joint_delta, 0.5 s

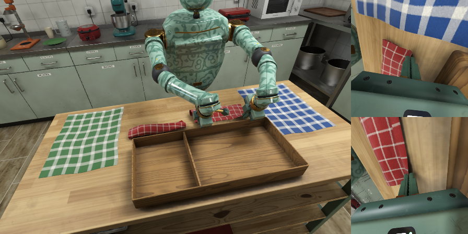R joints 91 7 -78 42 151 -147 8, 556 -105 23, -50 1 -86, 86 -2 -50, 2. L joints 94 6 -86 37 153 -142 -3, 567 121 21, -50 -1 -87, 87 -3 -50, 2. Torso joints 226. Base. Camera 1196 -319 606, -77 11 -63, 20 98 -6

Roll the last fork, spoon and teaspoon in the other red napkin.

R504495497495502497503514 L503484499465511482490514 B500500500
